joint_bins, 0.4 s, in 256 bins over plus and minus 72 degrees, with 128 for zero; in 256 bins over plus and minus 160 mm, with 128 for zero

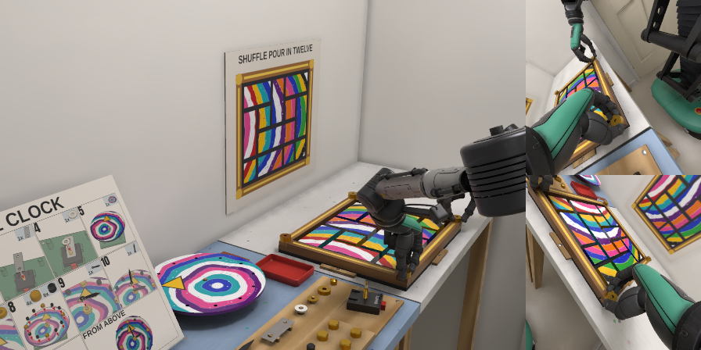R joints 78 72 -110 134 24 -46 64, 368 -158 43, 3 1 -100, 90 43 3, 15, tips 18 32 124, 24 60 124, 7 64 125, -10 43 56, -22 42 51. L joints 81 67 -104 109 116 -48 -70, 376 181 43, -1 -2 -100, 5 100 -2, 15, tips 20 -32 124, 24 -63 125, 5 -61 125, -10 -42 56, -22 -42 51. Torso joints 302. Base. Camera 48 1185 574, 52 -79 -32, -83 -56 1

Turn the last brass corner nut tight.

122 123 132 131 118 109 151 0 128 128 128 128 128 128 128 128 128 128 128 128 128 128 128 127 122 131 121 133 114 110 1 126 128 129 128 128 128 128 128 128 128 128 128 128 128 128 128 128 128 128
